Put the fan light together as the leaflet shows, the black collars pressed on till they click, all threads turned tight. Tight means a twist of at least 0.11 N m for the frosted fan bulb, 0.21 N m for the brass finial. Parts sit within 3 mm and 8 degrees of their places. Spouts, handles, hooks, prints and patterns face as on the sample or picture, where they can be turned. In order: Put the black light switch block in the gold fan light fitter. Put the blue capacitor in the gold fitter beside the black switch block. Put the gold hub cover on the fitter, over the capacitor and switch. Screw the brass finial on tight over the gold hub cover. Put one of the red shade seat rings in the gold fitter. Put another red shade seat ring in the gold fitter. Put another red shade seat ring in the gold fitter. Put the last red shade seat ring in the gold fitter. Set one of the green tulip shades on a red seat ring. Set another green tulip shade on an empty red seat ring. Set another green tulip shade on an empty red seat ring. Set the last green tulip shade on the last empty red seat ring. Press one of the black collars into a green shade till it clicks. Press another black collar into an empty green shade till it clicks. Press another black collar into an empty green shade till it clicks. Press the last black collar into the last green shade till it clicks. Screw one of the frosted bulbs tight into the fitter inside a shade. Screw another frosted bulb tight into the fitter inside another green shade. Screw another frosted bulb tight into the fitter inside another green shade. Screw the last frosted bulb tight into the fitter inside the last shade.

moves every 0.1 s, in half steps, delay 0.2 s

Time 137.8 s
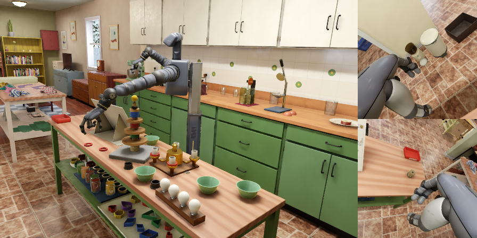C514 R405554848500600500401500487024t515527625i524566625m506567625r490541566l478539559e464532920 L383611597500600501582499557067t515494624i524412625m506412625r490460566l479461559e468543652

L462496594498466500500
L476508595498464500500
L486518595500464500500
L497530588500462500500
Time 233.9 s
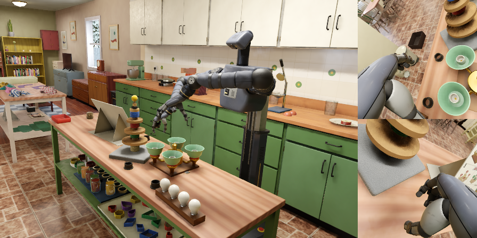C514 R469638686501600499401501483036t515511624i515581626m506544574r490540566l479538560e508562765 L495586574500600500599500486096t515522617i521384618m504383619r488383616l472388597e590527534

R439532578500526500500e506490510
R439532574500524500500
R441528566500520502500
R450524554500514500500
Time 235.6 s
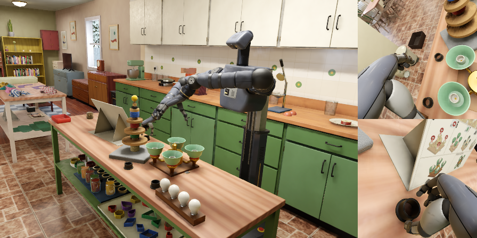C514 R445654715500600500401500514036t515511624i515582626m506544574r490540566l478539560e511562767 L495586574500600500599500486096t515522617i521384618m504383619r488383616l472388597e590527534

R500514500t500505500i500495500
R500506500t500504500i500495500
Rt500504500i500494500
R500500500t500504500i500494500
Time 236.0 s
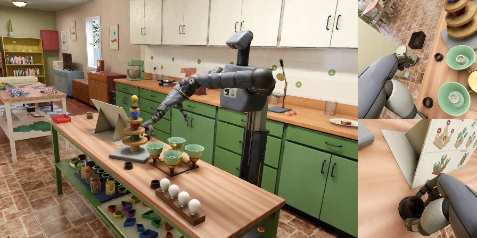C514 R444658715500600500401500514029t515517624i515577626m506544574r490540566l478539560e510565766 L495586574500600500599500486096t515522617i521384618m504383619r488383616l472388597e590527534

Rt500501500i500497500
Rt500507499i501492499m500500498r500500499l501500499
Rt501513498i502487497m500500497r500500497l501500497
Rt501515497i502486496m500500497
Rt501516497i502484497m500500497r500500497l501500497
Ri501485497m500500497r500500497
Rm500500497r500500497l501500498
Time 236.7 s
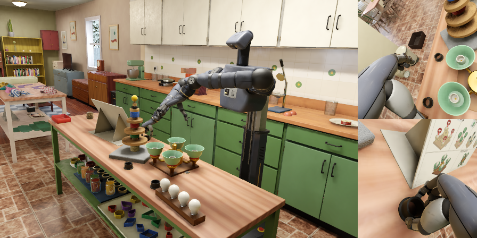C514 R444658715500600500401500514024t515519624i515573625m506544572r490540564l479539557e510565766 L495586574500600500599500486096t515522617i521384618m504383619r488383616l472388597e590527534

R502494498m500500497r500500497l500500498
R504484496
R511472486500496500500m500500497r500501497l500500498
R523466467500490500500
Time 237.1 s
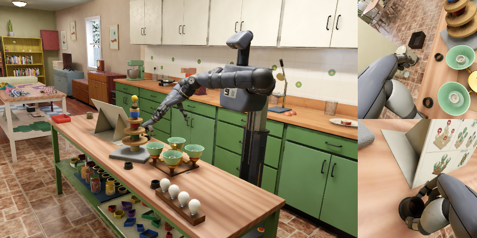C514 R445658715500600500401500514024t515519624i515573625m506544568r490540560l479539555e510565766 L495586574500600500599500486096t515522617i521384618m504383619r488383616l472388597e590527534

R536464445500486500500m500500497l500501498
R547464430500482500500
R553462422500480500500m500501498r499501499l500501499
R553460422500478498500
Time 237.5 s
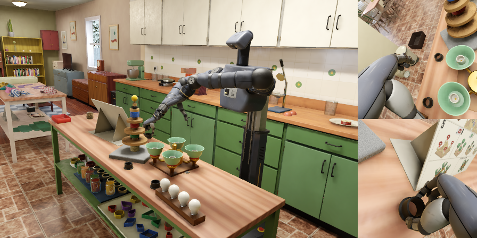C514 R449651709500600500400500508024t515519624i515573625m506544565r491541557l479539552e510563767 L495585575500600500599500486096t515522617i521384618m504383619r488383616l472388597e590527534

R553458422500476498500
R553456422500474500500r500502499l500501499e483494485
R553456422500472500500
R553456424500470500500
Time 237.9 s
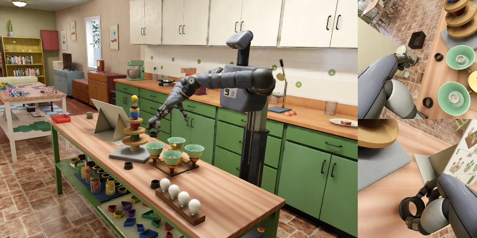C514 R460643692500600500400500492025t515519624i515573625m506545563r490541557l478540552e509563765 L495586574500600500599500486096t515522617i521384618m504383619r488383616l472388597e590527534

R553456424498468498500
R553456424498468498500
R553460422500466500500
R553464422500466500500
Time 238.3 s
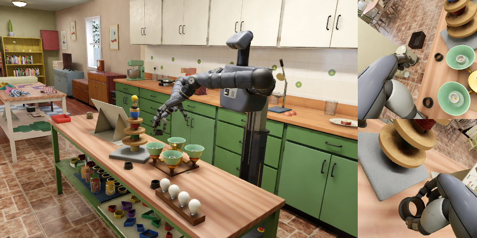C514 R472633676500600500405500470025t515519624i515573625m506545563r490543556l478541551e505562761 L495586574500600500599500486096t515522617i521384618m504383619r488383616l472388597e590527534

R553470424500464500500
R553478426500464500500e472500451
R553486428500464498500
R551494430500466498500
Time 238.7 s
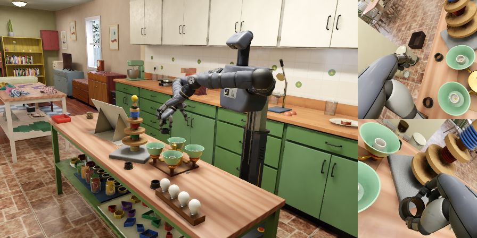C514 R483625659500600500415500447025t515519624i515573625m506545563r490543556l478541551e500563752 L495586574500600500599500486096t515522617i521384618m504383619r488383616l472388597e590527534

R549502434500466500500
R544508440498468500500
R536510453498474500500
R527512465500480500500
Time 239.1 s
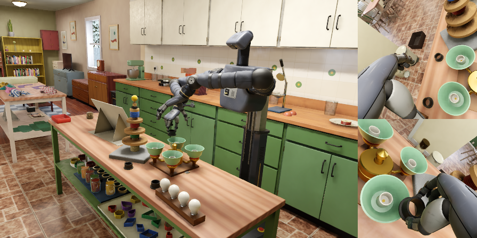C514 R494624644500600501432500427025t515519624i515573625m506545563r490543556l478541551e494564741 L495586574500600500599500486096t515522617i521384618m504383619r488383616l472388597e590527534

R517514477500486500500
R510516488
R506516496500496500500
R502508498
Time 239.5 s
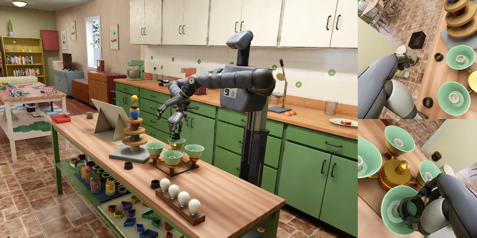C514 R500626636500600500444500417025t515519624i515573625m506545563r490543556l478541551e493567734 L495586574500600500599500486096t515522617i521384618m504383619r488383616l472388597e590527534

hold
hold
hold
hold
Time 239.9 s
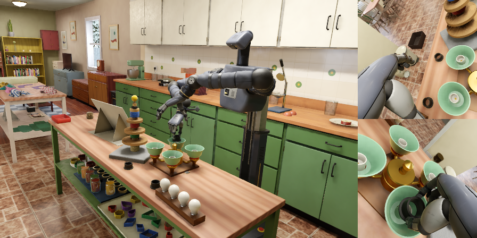C514 R501629635500600500446500416025t515519624i515573625m506545563r490543556l478541551e493568733 L495586574500600500599500486096t515522617i521384618m504383619r488383616l472388597e590527534

hold
R500504500
R500508500
R500512500500500498500
R500512500
R500510500
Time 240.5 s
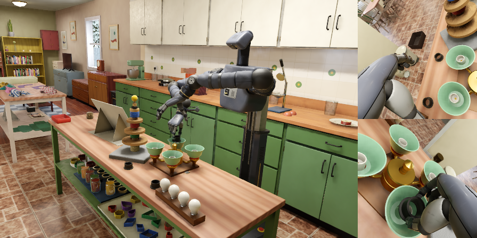C514 R501630635500600500446500416025t515519624i515573625m506545563r490543556l478541551e493568733 L495586574500600500599500486096t515522617i521384618m504383619r488383616l472388597e590527534

R500510500
R500510500
R500512500t499516497
R500510500
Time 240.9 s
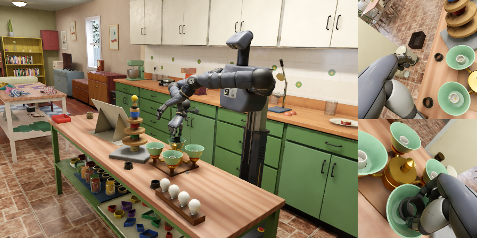C514 R501632635501600500446501416025t515519624i515573625m506545563r490543556l478541551e493569733 L495586574500600500599500486096t515522617i521384618m504383619r488383616l472388597e590527534

R500510500
R500510500
R500512500t502515497
R500512500
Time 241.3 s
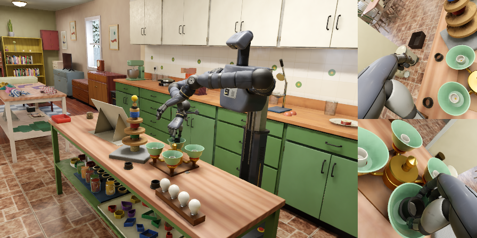C514 R501634635501600500446500416025t513519624i515573625m506545563r490543556l478541551e493570733 L495586574500600500599500486096t515522617i521384618m504383619r488383616l472388597e590527534

R500510500
R500510500
R500510500
R500510500
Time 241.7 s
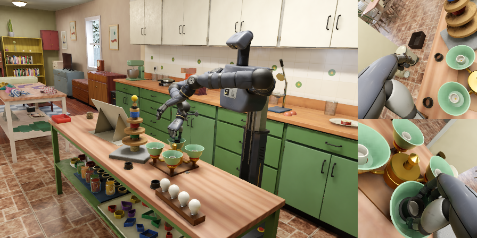C514 R501637635501600500446501416025t514519624i515573625m506545563r490543556l478541551e494572733 L495586574500600500599500486096t515522617i521384618m504383619r488383616l472388597e590527534

R500510500
R500512500
R500510500
R500506500
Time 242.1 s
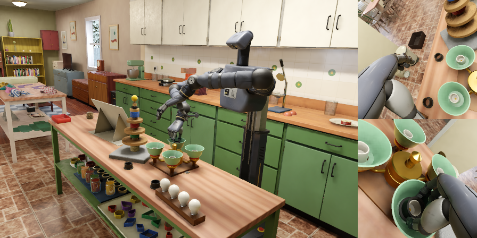C514 R501639635501600500446501416025t514519624i515573625m506545563r490543556l478541551e494573732 L495586574500600500599500486096t515522617i521384618m504383619r488383616l472388597e590527534

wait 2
Rt502528492i504473492m500500501r500500501l500500501
R500504500t505544482i507458481m500500502
R500510502t507551476i509452475m500500501
R500514500i509451474
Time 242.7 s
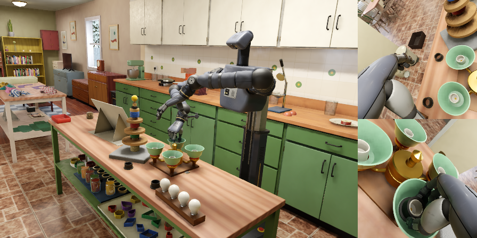C514 R501640635500600500446500416024t514520624i515572625m506545563r490543556l478541551e495573732 L495585574500600500599500486096t515522617i521384618m504383619r488383616l472388597e590527534

R500520500m500500499r500500499
R498526498l501500499
R496530498500500498500
R496532496 L496504494
